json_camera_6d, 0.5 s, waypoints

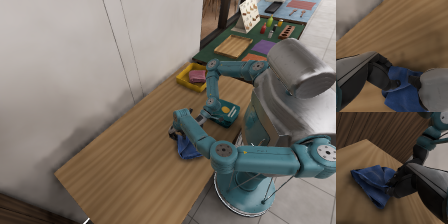R 150 143 1021, -16 83 53, -84 17 -52, 0, tips 16 36 125, 24 51 126, 3 50 126. L 75 151 999, 46 68 56, 82 -9 -57, 28, tips 15 -25 124, 21 -68 126, 4 -68 125. Base. Camera 1719, -7 -66 -75
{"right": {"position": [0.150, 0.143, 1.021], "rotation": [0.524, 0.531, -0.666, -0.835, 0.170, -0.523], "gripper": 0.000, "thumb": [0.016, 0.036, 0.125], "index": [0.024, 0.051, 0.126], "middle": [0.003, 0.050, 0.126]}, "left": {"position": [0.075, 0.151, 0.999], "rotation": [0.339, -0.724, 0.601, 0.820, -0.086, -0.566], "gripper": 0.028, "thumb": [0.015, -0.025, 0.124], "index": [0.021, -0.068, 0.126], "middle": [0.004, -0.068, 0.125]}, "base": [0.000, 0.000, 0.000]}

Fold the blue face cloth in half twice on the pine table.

{"right": {"position": [0.150, 0.144, 1.021], "rotation": [0.526, 0.531, -0.664, -0.836, 0.183, -0.517], "gripper": 0.000, "thumb": [0.017, 0.055, 0.118], "index": [0.020, 0.038, 0.120], "middle": [0.004, 0.044, 0.122]}, "left": {"position": [0.068, 0.151, 1.004], "rotation": [0.339, -0.724, 0.601, 0.828, -0.074, -0.556], "gripper": 0.012, "thumb": [0.015, -0.032, 0.124], "index": [0.021, -0.058, 0.126], "middle": [0.004, -0.059, 0.125]}, "base": [0.000, 0.000, 0.000]}
